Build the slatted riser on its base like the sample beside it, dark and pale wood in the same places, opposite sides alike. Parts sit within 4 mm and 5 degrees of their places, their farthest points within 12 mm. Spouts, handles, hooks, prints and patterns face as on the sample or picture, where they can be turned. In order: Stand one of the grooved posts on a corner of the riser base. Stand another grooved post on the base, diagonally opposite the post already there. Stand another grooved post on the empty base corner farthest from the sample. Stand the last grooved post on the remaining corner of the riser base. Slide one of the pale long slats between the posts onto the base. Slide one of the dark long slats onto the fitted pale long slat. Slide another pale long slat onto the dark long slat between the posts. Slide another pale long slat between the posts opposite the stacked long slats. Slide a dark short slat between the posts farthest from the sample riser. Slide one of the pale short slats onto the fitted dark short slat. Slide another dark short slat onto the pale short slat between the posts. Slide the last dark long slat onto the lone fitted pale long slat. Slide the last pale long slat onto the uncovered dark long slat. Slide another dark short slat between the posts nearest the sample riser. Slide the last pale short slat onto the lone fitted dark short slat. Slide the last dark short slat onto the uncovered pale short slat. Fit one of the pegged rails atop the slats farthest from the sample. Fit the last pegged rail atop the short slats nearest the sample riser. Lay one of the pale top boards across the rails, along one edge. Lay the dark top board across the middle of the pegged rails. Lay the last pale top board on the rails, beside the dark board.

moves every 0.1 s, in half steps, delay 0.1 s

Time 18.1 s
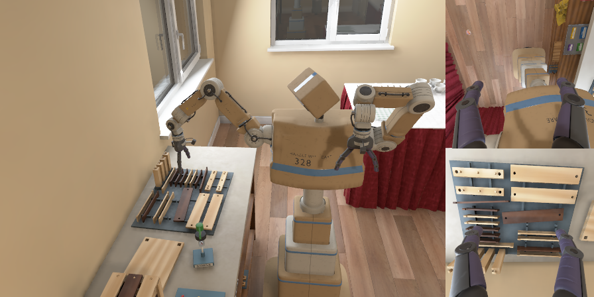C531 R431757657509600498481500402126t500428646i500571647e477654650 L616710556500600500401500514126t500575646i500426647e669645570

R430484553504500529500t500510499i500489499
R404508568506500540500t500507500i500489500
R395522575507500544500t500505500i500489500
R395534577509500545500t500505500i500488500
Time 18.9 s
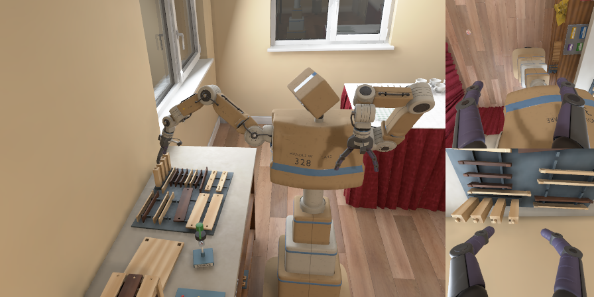C531 R392766683459591506481498402077t500449646i500542647e469674665 L616710556500600500401500514126t500575646i500426647e669645570

R471552521503500515500t500508500i500488500
R490536508t500508500i500495500
R500522502501500504500t500508500i500495500
R502510500t500511500i500496500
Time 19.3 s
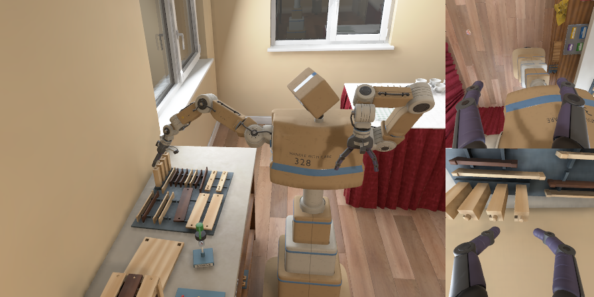C531 R386775687451587508481498402056t500459646i500531647e467682668 L616709556500600500401500514126t500575646i500426647e670645570

R502506500i500499500
Rt500507499i500487497
Rt500504500i500499500
Rt500508498i500489497
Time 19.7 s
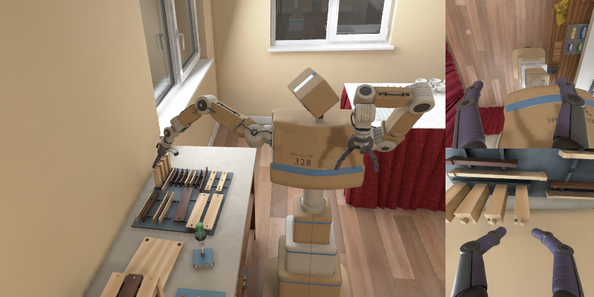C531 R386777687451587508481498402038t500469646i500524646e466683668 L616710556500600500401500514126t500575646i500426647e669645570

Rt500502500i500504501
R504496501i500504501
hold
R503506496
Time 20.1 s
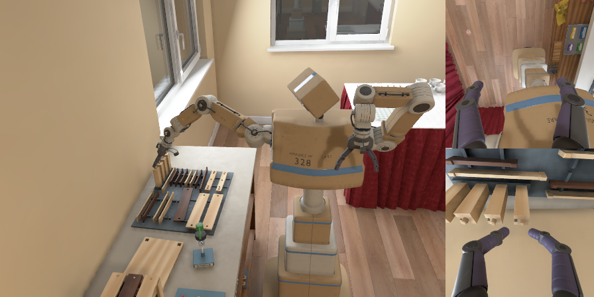C531 R386777687451587508481498402036t500473646i500525646e466683668 L616710556500600500401500514126t500575646i500426647e669645570

R500520490
R500530490
R501532494
R502524498
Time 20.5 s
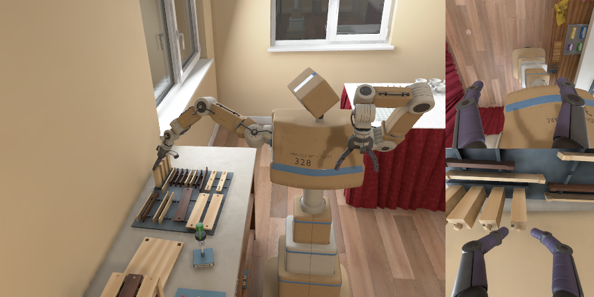C531 R386782685451587508481498402038t500472646i500527647e465687668 L616710556500600500401500514126t500575646i500426647e669645570

R502514500
R504506503
hold
hold
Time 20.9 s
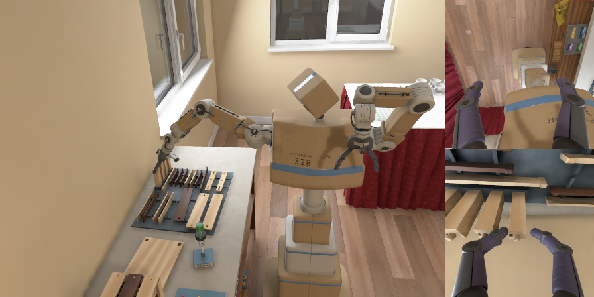C531 R386786685451587508481498402038t500472646i500527647e464688668 L616710556500600500401500514126t500575646i500426647e669645570

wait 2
R502496500
R500496498
hold
R502496500
hold
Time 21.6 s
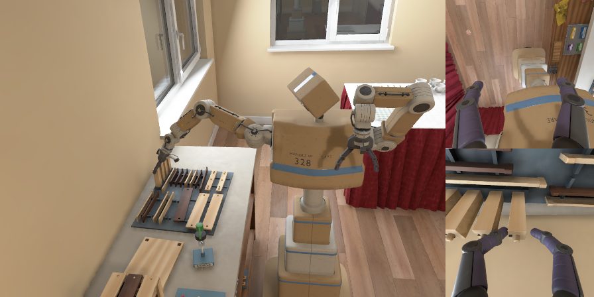C531 R386786685451587508481498402038t500472646i500527647e464689667 L616710556500600500401500514126t500575646i500426647e669645570

hold
R503496505498500500500t500511500i500489500
R504496509
Rt500502500i500498499
Rt500507497i500486495
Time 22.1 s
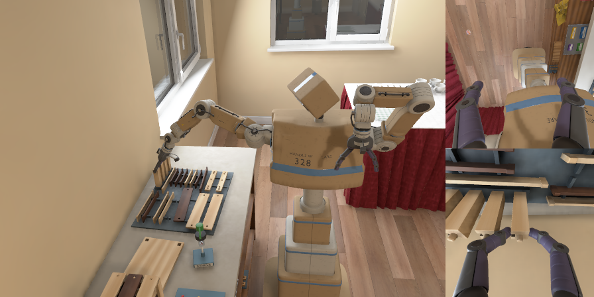C531 R386785686451587507481498402026t500479646i500522647e464689668 L616710556500600500401500514126t500575646i500426647e669645570

R502490498t500518492i500471486
R502480498t500528486i500460477
R504472501t500528486
R504468503500500502500t500528486i500461478
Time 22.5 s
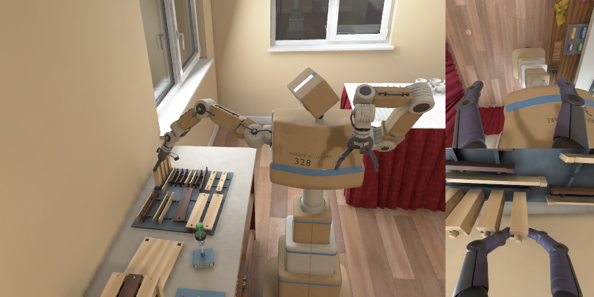C531 R386783686451587507481498402022t500480645i500518645e465688668 L616710556500600500401500514126t500575646i500426647e669645570

R502472500
R502480500
hold
R502494500
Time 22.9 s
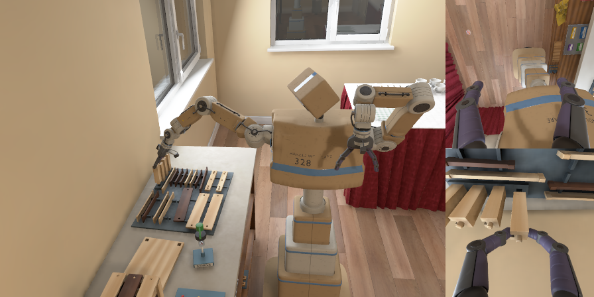C531 R386779686450586507481497402022t500481645i500519645e466684668 L616710556500600500401500514126t500575646i500426647e669645570

hold
hold
R506480491500496500500e500484490
R511464478500490500500
R521460449500482500500
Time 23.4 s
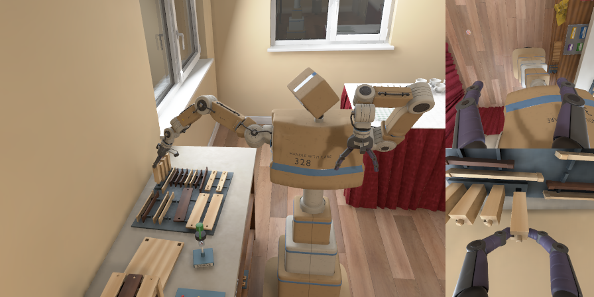C531 R387776683450586506484498401022t500481645i500519645e467680667 L616709556500600500401500514126t500575646i500426647e669645570

R530464424500472500500
R536472403500462500500
R541476388500456500500
R545482381498454498500
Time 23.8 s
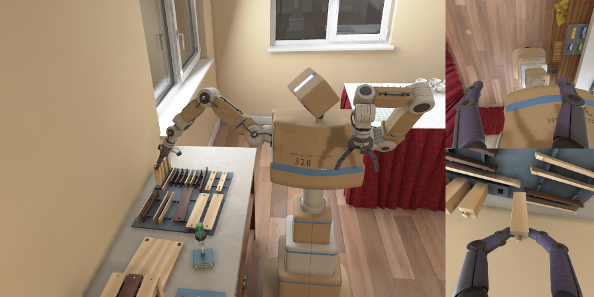C531 R393770667450586496505498400022t500481645i500519645e470672665 L616710556500600500401500514126t500575646i500426647e669645570

R545486379498452498500
R545490381498452500500
R544494382500454500500
R542496382500454500500
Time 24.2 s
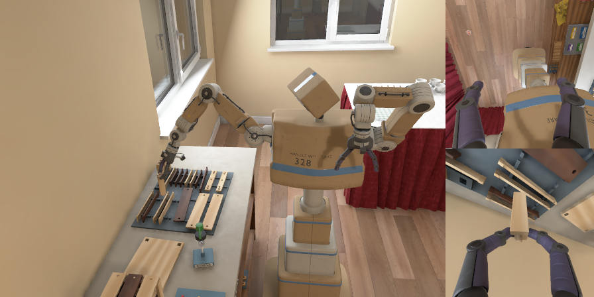C531 R403768637455587478542498409022t500481645i500519645e472664659 L616710556500600500401500514126t500575646i500426647e669645570

R543498380498452498500
R545500381498452498500
R544500382500454500500
R545504379500454500500
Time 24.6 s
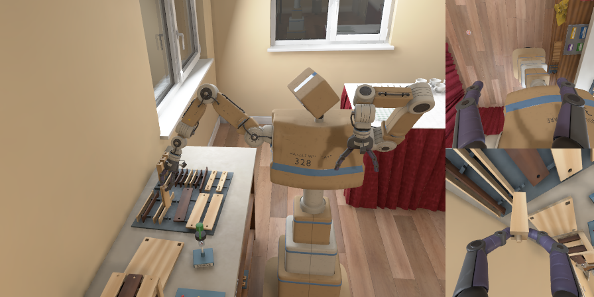C531 R412768611466587464571498429022t500481645i500519645e469663652 L616710556500600500401500514126t500575646i500426647e669645570

R542506382498454500500e472512456
R542508384498454500500
R542510384500456500500
R539514390500458500500
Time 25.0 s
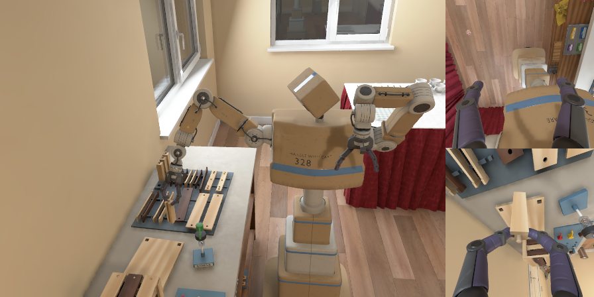C531 R420770588478587456588498453022t500481645i500519645e465665645 L616710556500600500401500514126t500575646i500426647e669645570

R536518403498462500500
R529520428498472500500
R520524451498480500500
R511524476
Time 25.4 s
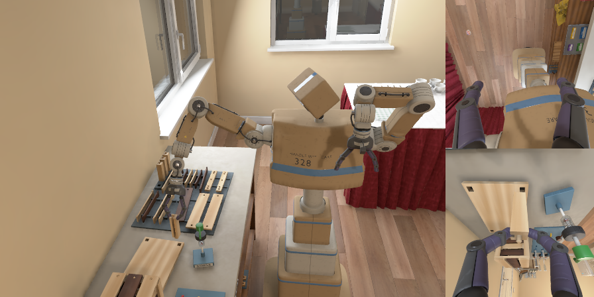C531 R427776568491587452597498477022t500481645i500519645e457674635 L616710556500600500401500514126t500575646i500426647e670645570

R506520493500496500500
R502514500
R502508502
R504506503
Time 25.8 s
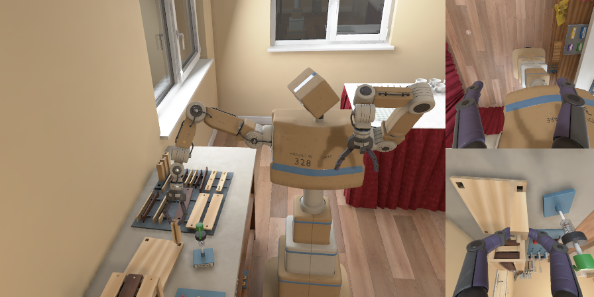C531 R427780567492587452598498479022t500481645i500519645e456677634 L616709556500600500401500514126t500575646i500426647e670645570

R504504503
hold
R502498502
hold
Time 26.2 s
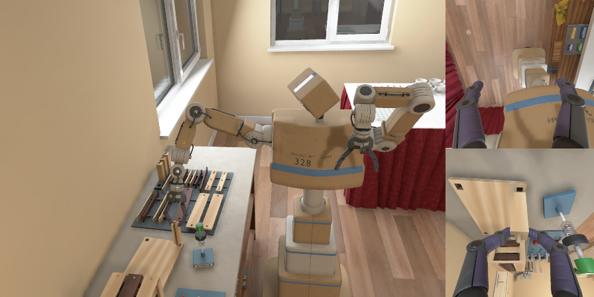C531 R427781567492587452598498479022t500481645i500519645e455678634 L616710556500600500401500514126t500575646i500426647e670645570

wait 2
R503496505
R505500507500502502500
R506502511498504502500
R506502511
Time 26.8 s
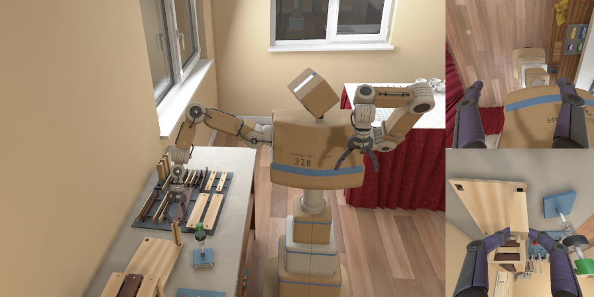C531 R428782568491587451598498478022t500481645i500519645e455678635 L616710556500600500401500514126t500575646i500426647e669645570

R503504507
R502506502
R502508502
R504508503
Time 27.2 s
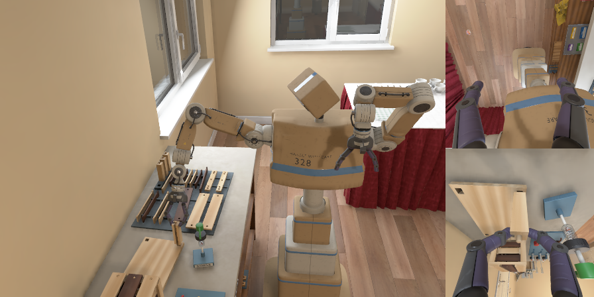C531 R428784569490587451597498477022t500481645i500519645e455679635 L616710556500600500401500514126t500575646i500426647e669645570

R504508503
R504512503
R502514502
R501518504
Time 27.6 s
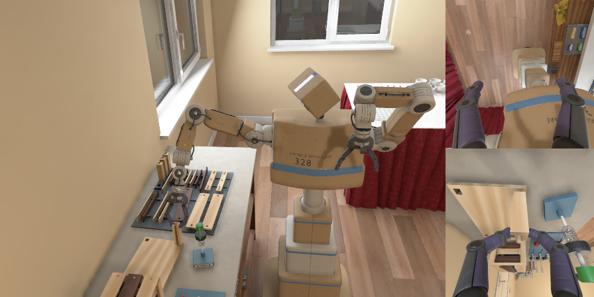C531 R428785568490586450597498477021t500481644i500519645e454681635 L616710556500600500401500514126t500575646i500426647e669645570

R501522506
R503522507
R503522505
R503522505
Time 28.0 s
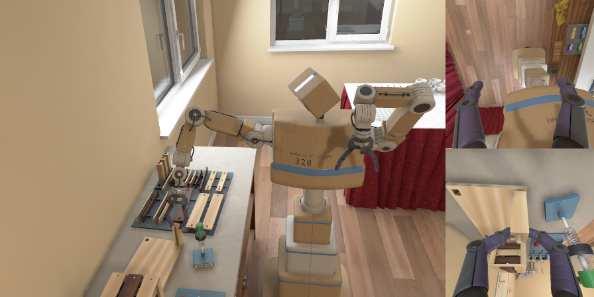C531 R428787568490586450597498477021t500481644i500519645e454683634 L616710556500600500401500514126t500575646i500426647e669645570

hold
hold
hold
R503506505t500520491i500469485
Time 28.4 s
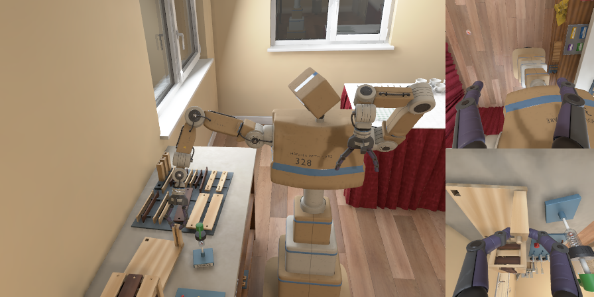C531 R428787568490586450597499477021t500481644i500519645e453683634 L616710556500600500401500514126t500575646i500426647e669645570

R502498502500500500500t500507498i500488497 L500498502
R502498500t500499500i500501500
Rt500497500i500503500
R504498503t500496500i500504500
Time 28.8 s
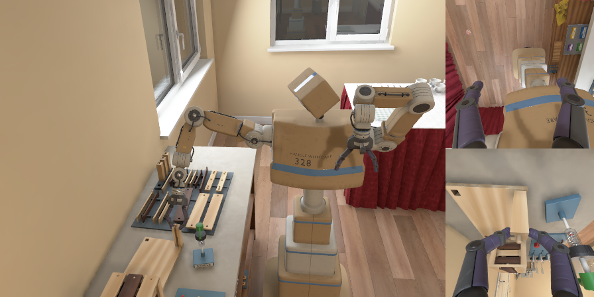C531 R428787568490586450597498477026t500478645i500521646e454683635 L616710556500600500401500514126t500575646i500426647e669645570

hold
hold
Rt500498500i500503500
Rt500498501i500503501
Rt500497501i500503501
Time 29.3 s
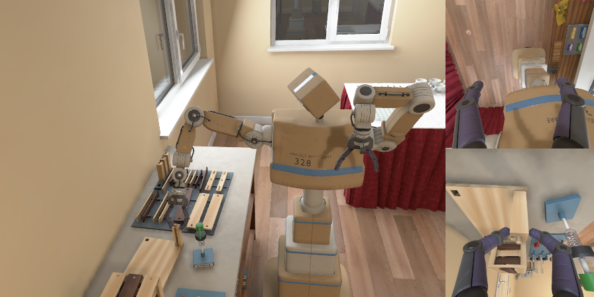C531 R428787568490586450597498477035t500474645i500526646e454682635 L616710556500600500401500514126t500575646i500426647e669645570

hold
R504496503
Ri500501500
hold
R502484502
R501466506500502500500
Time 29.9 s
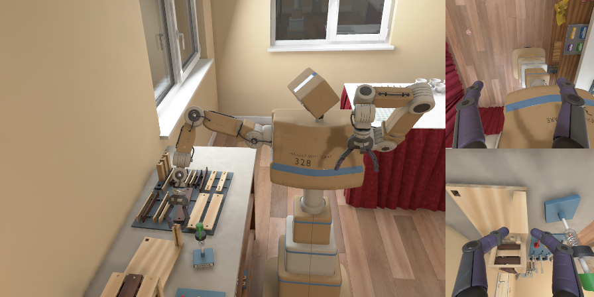C531 R428786569490586450597499477038t500473646i500527647e454682635 L616710556500600500401500514126t500575646i500426647e669645570

R495454525500508498500
R487450554503518495500
R476454587508528491500
R470464608509534487500e532454525
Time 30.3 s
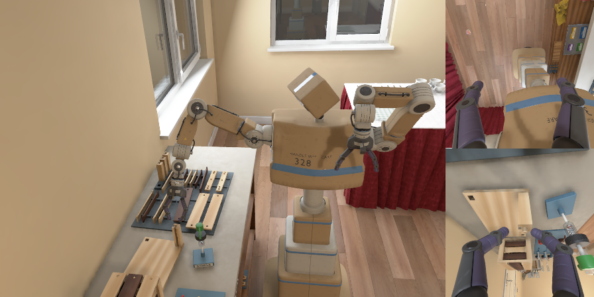C531 R425777579487588454594496465038t500473646i500527647e459672639 L616710556500600500401500514126t500575646i500426647e669645570

R467470620509538487500
R464476625508540489500
R465480623508540491500
R465482623510540492500
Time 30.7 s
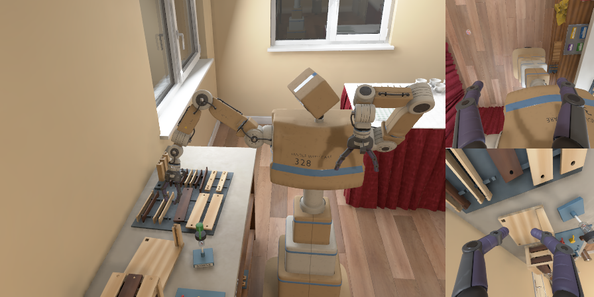C531 R417773605482591463579491440038t500473646i500527647e465665646 L616710556500600500401500514126t500575646i500426647e669645570

R464484627510542492500
R466486626507542493500
R466488626507542495500
R465490623507542497500
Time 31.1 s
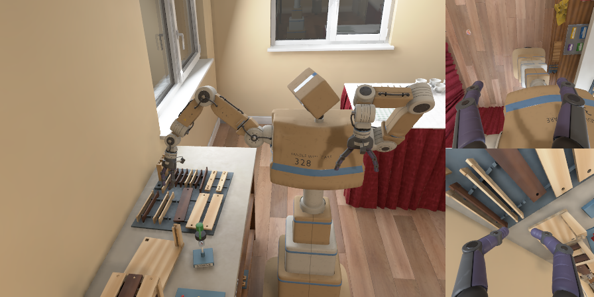C531 R409770632478594475557491418038t500473646i500527647e468665653 L616710556500600500401500514126t500575646i500426647e669645570

R464490625507544497500
R464492627506544499500
R466494626506544501500
R466496626505544503500
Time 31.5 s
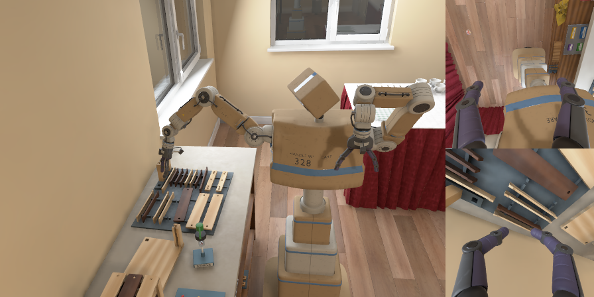C531 R402770656474595485532494405038t500473646i500527647e469668658 L616710556500600500401500514126t500575646i500426647e669645570

R466498626505542503500
R464502625503542505500
R468504616503540505500
R471508604503538507500
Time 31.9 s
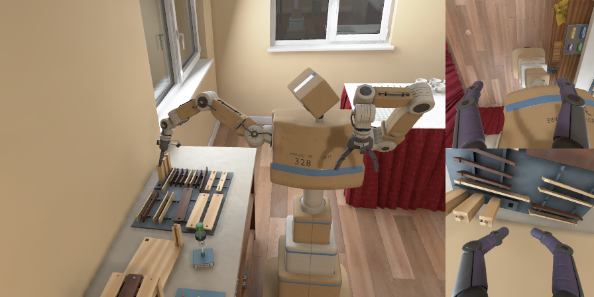C531 R393770685469595497497496400038t500473646i500527647e467680666 L616710556500600500401500514126t500575646i500426647e669645570

R477512585503530507500
R483518562503522505500
R491520535504512503500
R498518512
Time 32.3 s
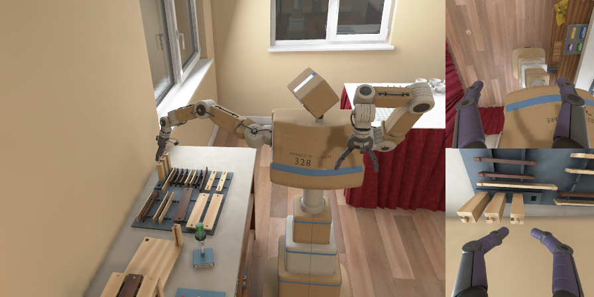C531 R389775699466594504481497402038t500473646i500527647e464691669 L616710556500600500401500514126t500575646i500426647e669645570

R502512500
R502506500
R502502500
hold
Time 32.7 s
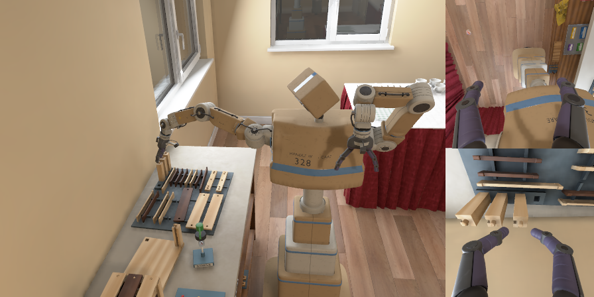C531 R388777700466594504481498402038t500473646i500527647e464693669 L616710556500600500401500514126t500575646i500426647e669645570

hold
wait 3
R502498498
R503498496
hold
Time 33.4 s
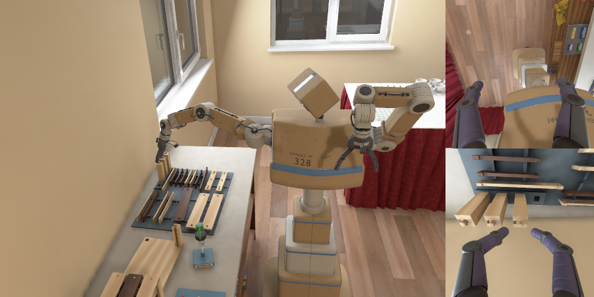C531 R388777699466594505481498402038t500473646i500527647e464693669 L616710556500600500401500514126t500575646i500426647e669645570

hold
R503512496
R500526492500502500500
R500532492
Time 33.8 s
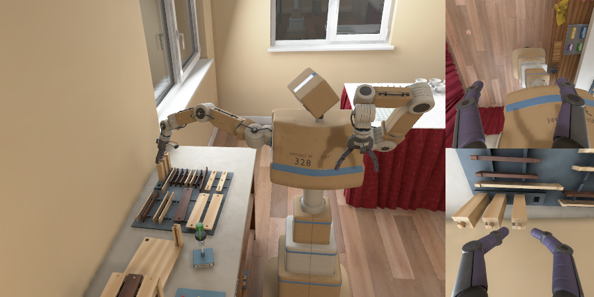C531 R388780699466594505480498402038t500473646i500527647e463695669 L616710556500600500401500514126t500575646i500426647e669645570

R501528496
R504518501
R504510501
hold
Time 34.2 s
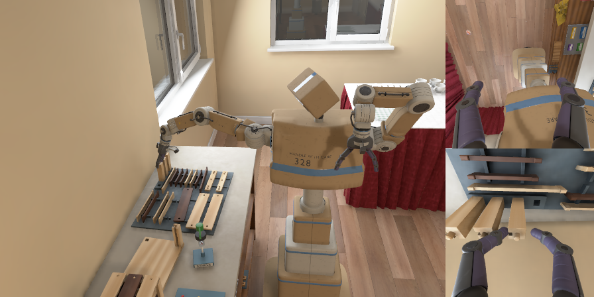C531 R388785698466594505480498402038t500473646i500527647e462699669 L616710556500600500401500514126t500575646i500426647e669645570

hold
hold
R504496501t500511500i500488500e501512504
R504496503500498500500
